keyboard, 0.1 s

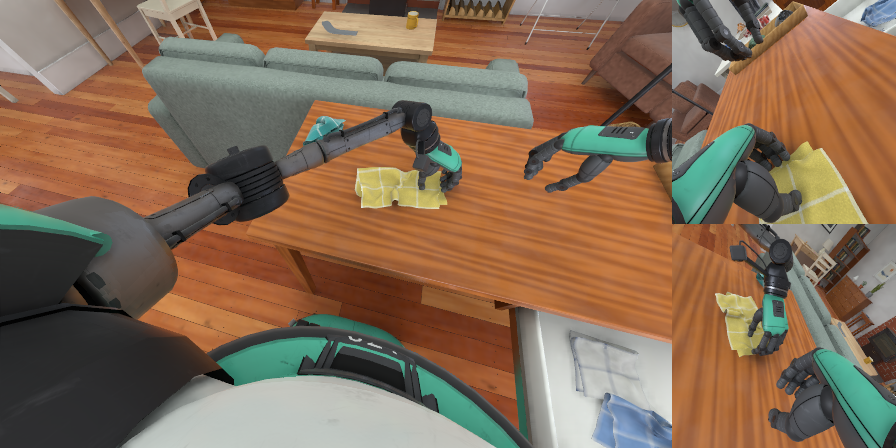R 400 361 294, -3 100 5, -62 -6 78, 27, tips 15 26 125, 21 68 125, 4 67 125, -12 68 122, -27 70 109. L 243 478 374, 2 100 -1, -100 2 8, 40, tips 15 -19 124, 21 -74 125, 4 -74 125, -13 -75 121, -28 -77 109. Base. Head 15 54. Camera 1276, -3 87 48, 100 3 0

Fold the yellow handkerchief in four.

L> f1
